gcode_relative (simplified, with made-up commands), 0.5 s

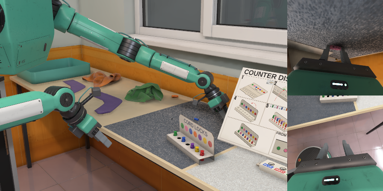R 444 -190 113, 42 46 -78, 74 -68 0, 49. L 862 288 17, 56 -17 -81, 30 96 0, 36. Camera 766 -1111 552, -19 94 -29, 98 19 -2

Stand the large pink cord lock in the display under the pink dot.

T1 G91 G1 X0.0 Y-0.1 Z0.0
T2 G91 G1 X-63.5 Y-11.2 Z40.4 A1.7 B2.8 C-16.1 S31.7
